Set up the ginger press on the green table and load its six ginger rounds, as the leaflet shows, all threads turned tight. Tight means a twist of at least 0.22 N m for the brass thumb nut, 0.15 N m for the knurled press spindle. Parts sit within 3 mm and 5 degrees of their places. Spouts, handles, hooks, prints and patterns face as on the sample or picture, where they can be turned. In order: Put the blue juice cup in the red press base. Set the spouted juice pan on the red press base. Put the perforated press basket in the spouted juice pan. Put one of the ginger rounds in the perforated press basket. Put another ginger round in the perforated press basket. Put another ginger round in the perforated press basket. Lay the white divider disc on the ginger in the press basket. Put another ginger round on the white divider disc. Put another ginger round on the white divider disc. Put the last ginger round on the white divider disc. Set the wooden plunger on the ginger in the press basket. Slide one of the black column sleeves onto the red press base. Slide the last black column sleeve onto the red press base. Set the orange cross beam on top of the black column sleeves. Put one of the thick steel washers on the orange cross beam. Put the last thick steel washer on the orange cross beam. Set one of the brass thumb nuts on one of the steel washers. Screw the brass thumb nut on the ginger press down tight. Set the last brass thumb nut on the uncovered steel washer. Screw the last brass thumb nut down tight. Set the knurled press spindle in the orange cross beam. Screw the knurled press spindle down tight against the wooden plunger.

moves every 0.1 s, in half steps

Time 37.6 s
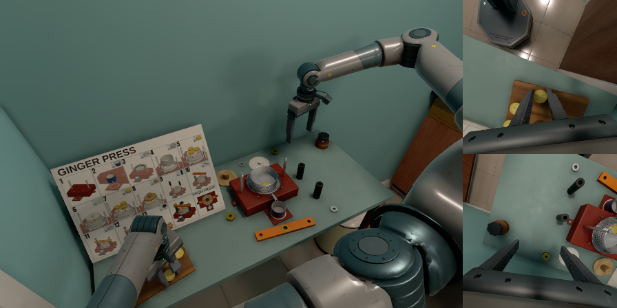C543 R563676464500600500420500440109e647589462 L445705335500600500443500418035e449612253

L517410517500492500500
L530394533500488500500
L549396554500486500500e484488545
L565410571500486500500e477494567
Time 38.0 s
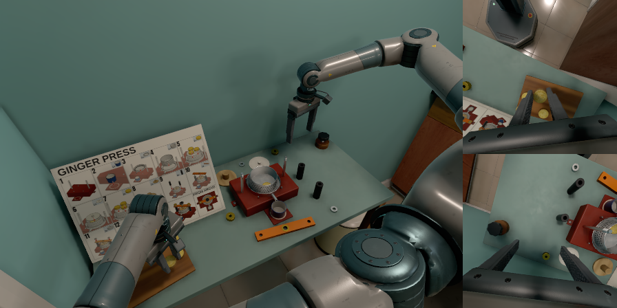C543 R563676463500600500420500440109e647589462 L449688340500600500448500415036e448609255

L574428584500486500500e474502592
L581442590500486500500e475506605
L585448593499486498500e477508617
L585450593500486500500e482506623
